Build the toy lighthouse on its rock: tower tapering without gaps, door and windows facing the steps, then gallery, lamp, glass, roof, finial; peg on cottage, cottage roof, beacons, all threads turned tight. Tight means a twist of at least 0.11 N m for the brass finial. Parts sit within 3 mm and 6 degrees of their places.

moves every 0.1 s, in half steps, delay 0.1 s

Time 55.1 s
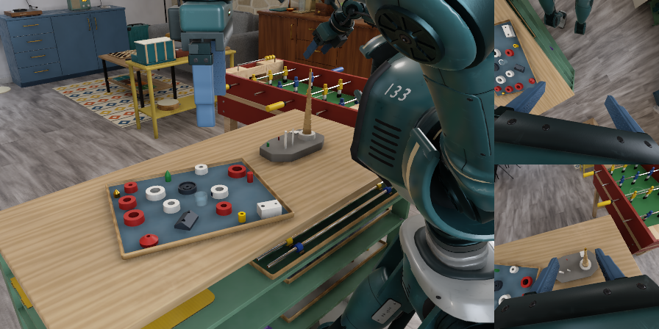C527 R550574584461574555577494563067e636559523 L488547380499600500494500400110e532505320

R429520471497446477500e466452530
R420524464496440479500e460454533
R417532456494436479500e449450536
R413540449492432481500e443452537
R412548441490430485500e435458538
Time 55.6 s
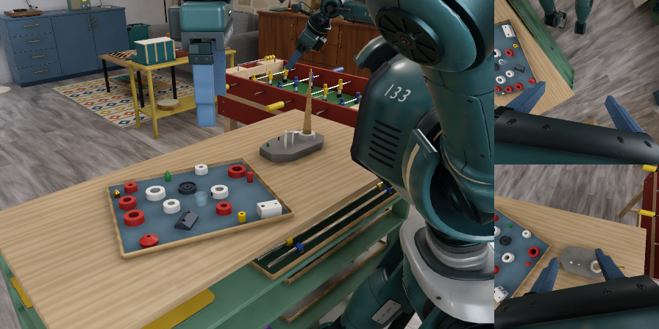C527 R530580575454584529533486593067e627547531 L488547380499600500494500400110e532506320

R413552437489428491500e429466538
R415558433488430497500e427474536
R421564434486434500500e423484535
R427568435485440504500e423494533
R435572438485446508500e426504529
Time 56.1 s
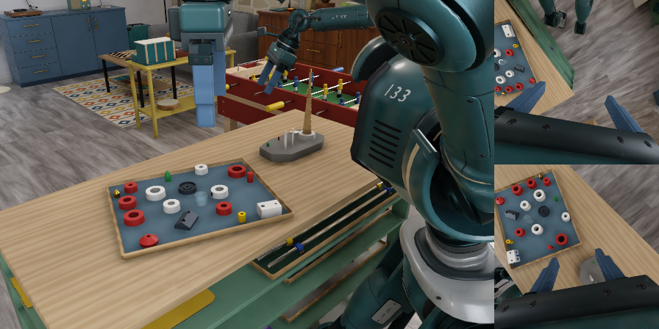C527 R508596558453588489472497596067e608539541 L488547380499600500494500400110e532506320

R444572443484454512500e430514526
R454572450484462514500e441520521
R461570459486468516500e447524518
R468568466490476517500e454526515
R475562473492482515500e464528512
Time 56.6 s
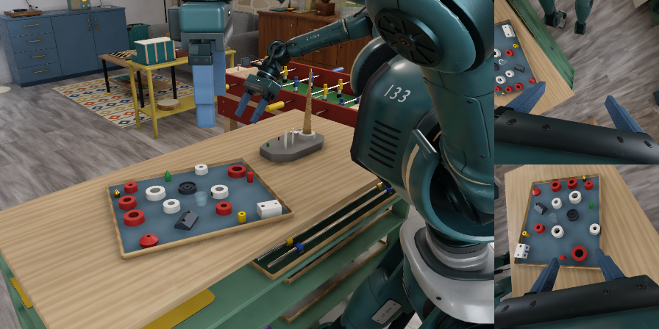C527 R495614545452579460439503579067e590543547 L488547380499600500494500400110e532506320

R483556478494486513500e467528510
R488550484495490509500e475524507
R493540491497494508500e483518504
R495528493497498506500e490514503
R498516496
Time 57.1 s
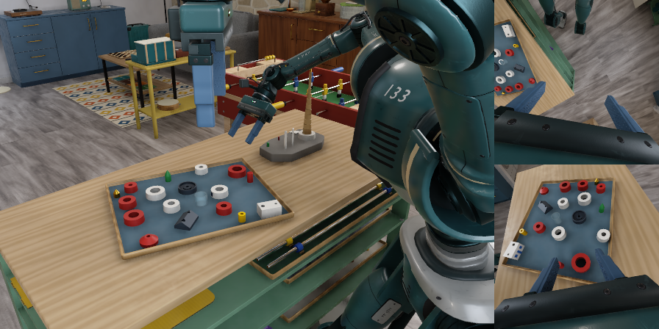C527 R491627540449571452432500573067e583549550 L488547380499600500494500400110e532506320

R500508498500500502500
hold
hold
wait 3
R500498500
hold
